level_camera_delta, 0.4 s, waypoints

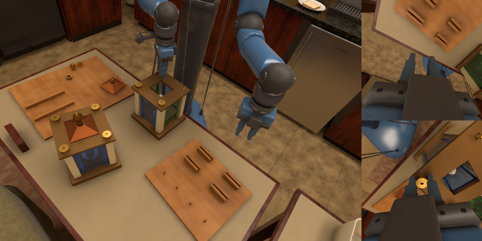R 0 568 712, 0 100 0, 28 0 -96, 24. L 276 545 417, 0 100 0, -93 0 37, 28. Base. Camera 765, 10 77 63, 99 -13 0

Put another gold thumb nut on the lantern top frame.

R500502500499605500476 L500500500 B500500500
